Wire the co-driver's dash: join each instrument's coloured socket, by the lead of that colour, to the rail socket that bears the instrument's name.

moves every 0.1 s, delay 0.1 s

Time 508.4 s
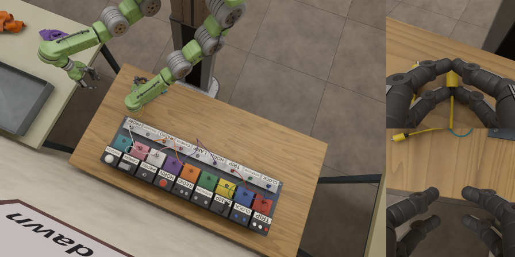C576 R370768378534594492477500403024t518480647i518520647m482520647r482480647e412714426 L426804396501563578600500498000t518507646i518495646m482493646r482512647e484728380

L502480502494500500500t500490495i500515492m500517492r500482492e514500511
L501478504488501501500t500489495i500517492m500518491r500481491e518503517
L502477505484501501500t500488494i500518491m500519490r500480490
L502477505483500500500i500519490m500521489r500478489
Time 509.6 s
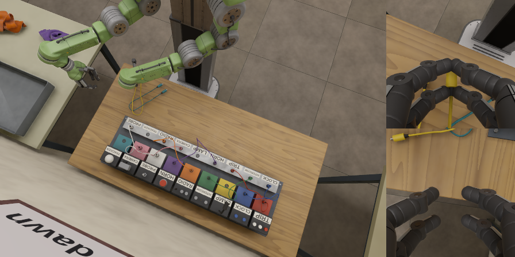C576 R370768377534594492477500403024t518480647i518520647m482520647r482480647e412714426 L426788397501586551600500498000t518506646i518496646m482492647r482510647e497726392

L498485498502494500500t500480489i500529482m500531481r500468481
L495470496504489500500t500480488i500529481m500532480r500467480
L492459494506485501500t500479488i500530480m500533479r500466479
L491454493507483501500t500478487i500531479m500534478r500465478
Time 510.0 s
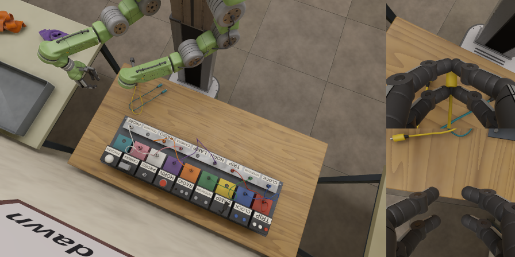C576 R370768378534594492477500403024t518480647i518520647m482520647r482480647e412714426 L424782396497584553600500506000t518505646i518496646m482492647r482510647e498724392

L491452492507481501500t500477486i500532477m500535476r500464476
L492450493507481502500i500533476m500536475r500463475
L492450493507481503500t500476485i500534475m500537474r500462474
L492450494507481503500t500475484i500535474m500538473
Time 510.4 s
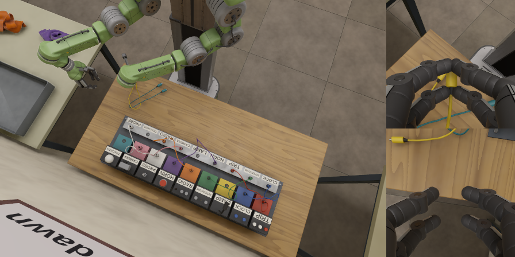C576 R370768377534594492477500403024t518480647i518520647m482520647r482480647e412714426 L420763393480579558595500532000t518505646i518496645m482492647r482510647e502718391

L492449494506481503500e507494500
L493448494505481503500
L494447494505482503500
L494445495505482504500
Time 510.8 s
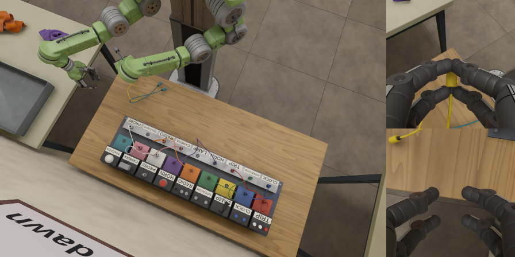C576 R370768378534594492477500403024t518480647i518520647m482520647r482480647e412714426 L416742390461573556583500556000t518505645i518496645m482493647r482510647e506715391

L495445496504482504500
L496445496503481503500
L497445497503482503500
L497446497502483503500
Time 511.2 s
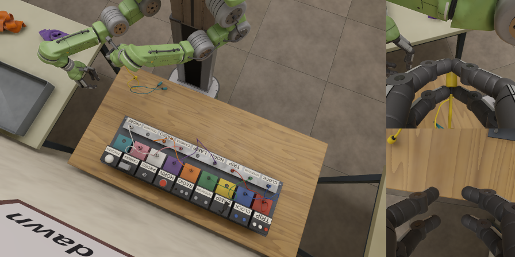C576 R370768377534594492477500403024t518480647i518520647m482520647r482480647e412714426 L412719388444568548565500576000t518505645i518496645m482493647r482510647e508711392

L497448498502484503500
L497452498502485503500
L498458498501486503500
L499464498501488502500
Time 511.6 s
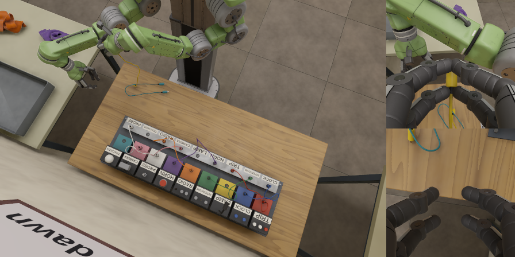C576 R370768377534594492477500403024t518480647i518520647m482520647r482480647e412714426 L410698386432564535545500589000t518505645i518496645m482493647r482510647e504709391

L500470500501491502500
L501477500500493502500
L501486500500496501500
Le481513492
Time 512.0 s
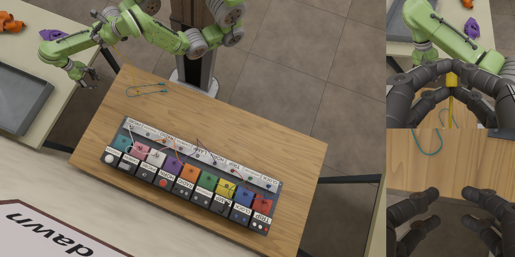C576 R370768377534594492477500403024t518480647i518520647m482520647r482480647e412714426 L409685385426562526532500595000t518505645i518496645m482493647r482510647e500706391

hold
hold
hold
hold
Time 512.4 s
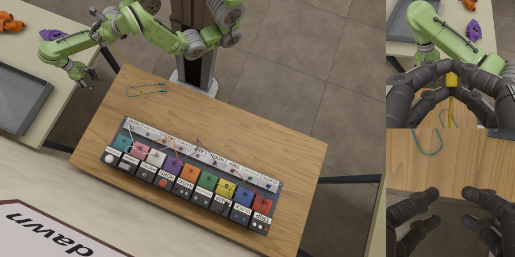C576 R370768377534594492477500403024t518480647i518520647m482520647r482480647e412714426 L409684385425562525531500595000t518505645i518496645m482493647r482510647e499706390

Le488511495
L503499501
Le489511495
hold
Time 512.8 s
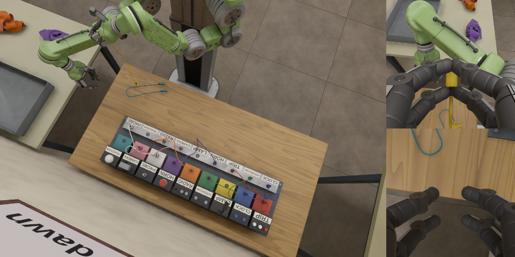C576 R370768378534594492477500403024t518480647i518520647m482520647r482480647e412714426 L409684385425562525531500595000t518505645i518496645m482493647r482510647e499706390

L502500500
hold
hold
hold
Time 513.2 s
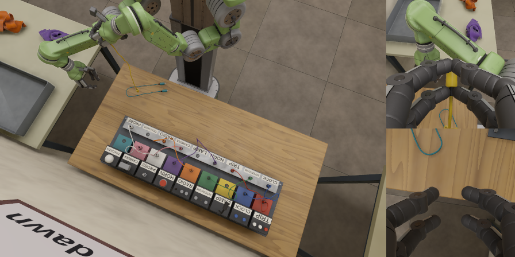C576 R369768377534594492477500403024t518480647i518520647m482520647r482480647e412714426 L409684385425562525531500595000t518505645i518496645m482493647r482510647e498707389

hold
hold
hold
hold
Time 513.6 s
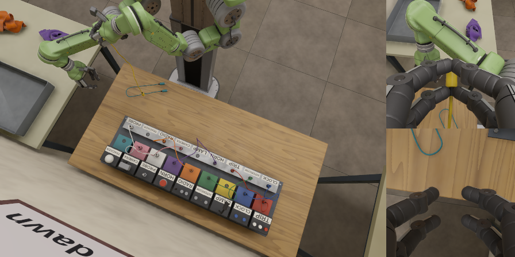C576 R370768378534594492477500403024t518480647i518520647m482520647r482480647e412714426 L410684385425562525531500595000t518505645i518496645m482493647r482510647e498707389

hold
hold
hold
hold
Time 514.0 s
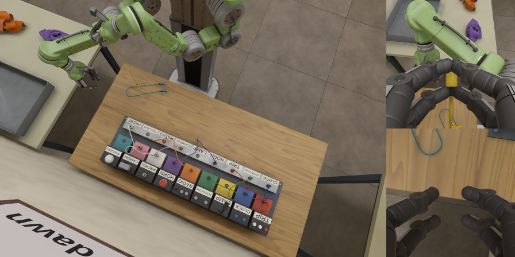C576 R370768377534594492477500403024t518480647i518520647m482520647r482480647e412714426 L409684385425562525531500595000t518505645i518496645m482493647r482510647e498707389

R501495501 L501495501e493501497
R501488501e499490500 L501488501e492495496
R501483500e499484500 L501483500e494488497
R501483500e499483499 L502483501e499484500
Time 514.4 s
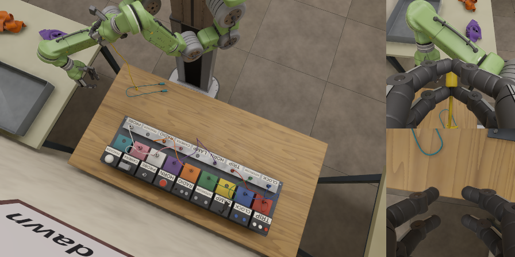C576 R369766378534594492477500403024t518480647i518520647m482520647r482480647e412713426 L409682385425562525531500595000t518505645i518496645m482493647r482510647e496707388

R502485501e500485500 L503486501e501486501
R502484501e500485500 L503485501e500485500
R502484500e499485499 L502484500e500485500
R501490500e500489500 L501490500e501489501
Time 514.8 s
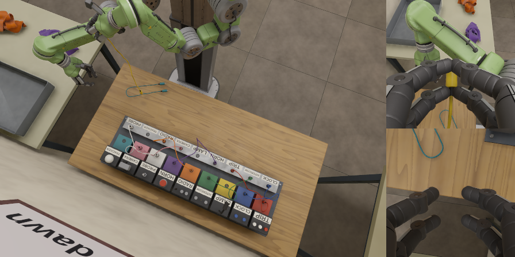C576 R370760378534594492477500403024t518480647i518520647m482520647r482480647e412706426 L410675385425562525531500595000t518505645i518496645m482493647r482510647e496700388

Le501496501
Re500499500 Le501500501
hold
hold
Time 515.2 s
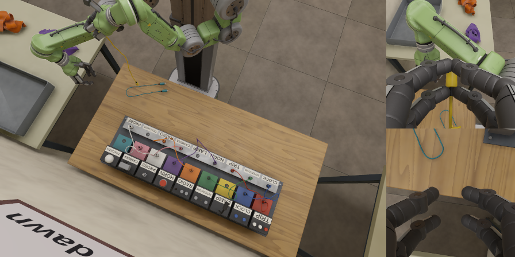C576 R369757377534594492477500403024t518480647i518520647m482520647r482480647e412703426 L409673385425562525531500595000t518505645i518496645m482493647r482510647e496698389

hold
hold
B501504500
B502513500
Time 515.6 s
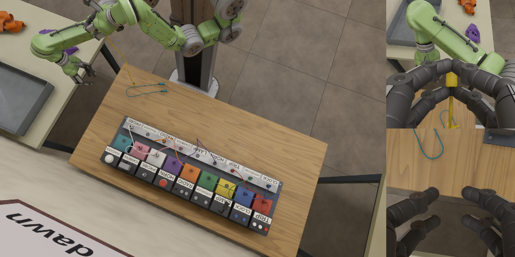C576 R369757378534594492477500403024t518480647i518520647m482520647r482480647e412703426 L409673385425562525531500595000t518505645i518496645m482493647r482510647e496698389

B503524500
B505535499
B507544499
B508553500
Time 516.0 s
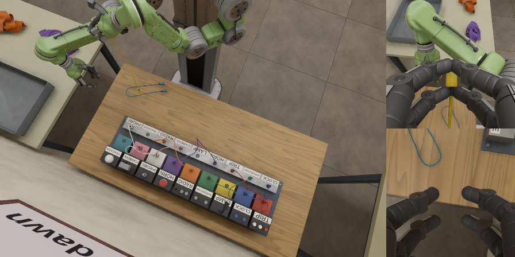C576 R376758374534594492477500403024t518480647i518520647m482520647r482480647e420703421 L415673381425562525531500595000t518505645i518496645m482493647r482510647e504698384

B509560500
R501499501 B510565499
B510568499
B510569500
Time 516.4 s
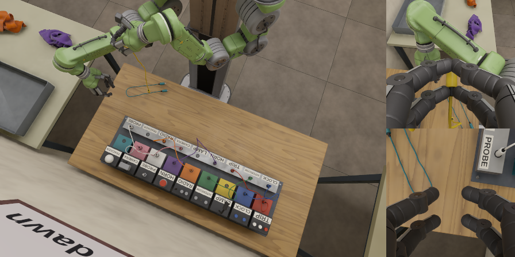C576 R397757360534594492477500403024t518480647i518520647m482520647r482480647e440703409 L437673368425562525531500595000t518505645i518496645m482493647r482510647e524698371

B510569500
B511567499
B510563499
B509557499
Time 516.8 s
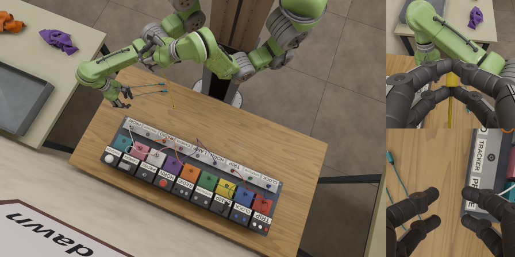C576 R422757346534594492477500403024t518480647i518520647m482520647r482480647e464703394 L461673353425562525532500595000t518505645i518496645m482493647r482510647e548697356

B507550500
B506542500
B505532500
B503521499
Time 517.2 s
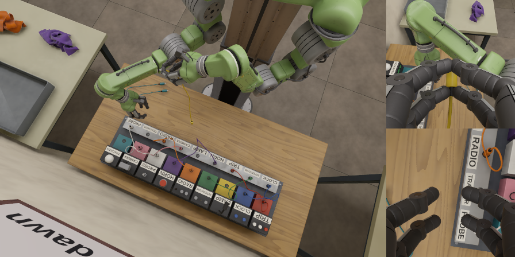C576 R440757334533594492477500403024t518480647i518520647m482520647r482480647e483703382 L480673341425561525532500595000t518505645i518496645m482493647r482510647e566698345

B501510500
hold
hold
hold
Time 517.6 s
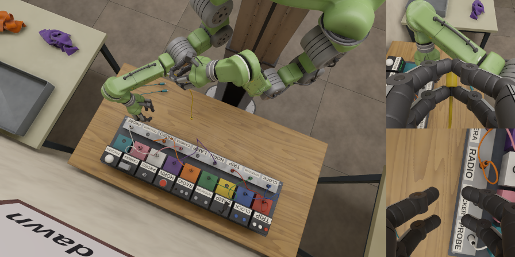C576 R445757331533594492477500403024t518480647i518520647m482520647r482480647e488703379 L485673338425561525532500595000t518505645i518496645m482493647r482510647e571697342

hold
hold
hold
hold
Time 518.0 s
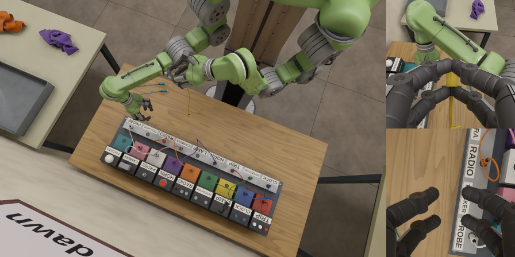C576 R444757332534594492477500403024t518480647i518520647m482520647r482480647e487703379 L484673339425562525532500595000t518505645i518496645m482493647r482510647e571698342

hold
hold
hold
hold
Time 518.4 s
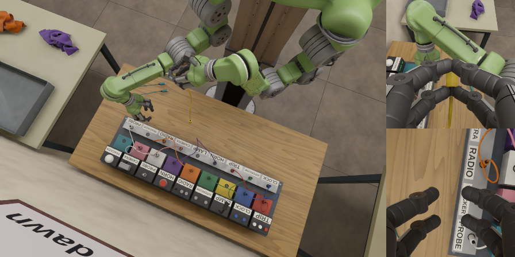C576 R444757331534594492477500403024t518480647i518520647m482520647r482480647e487703379 L484673339425562525532500595000t518505645i518496645m482493647r482510647e571697342

hold
hold
hold
hold
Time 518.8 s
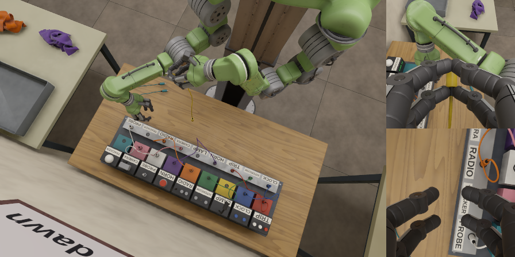C576 R444757331534594492477500403024t518480647i518520647m482520647r482480647e488703379 L484673339425562525532500595000t518505645i518496645m482493647r482510647e571697342

hold
hold
hold
hold
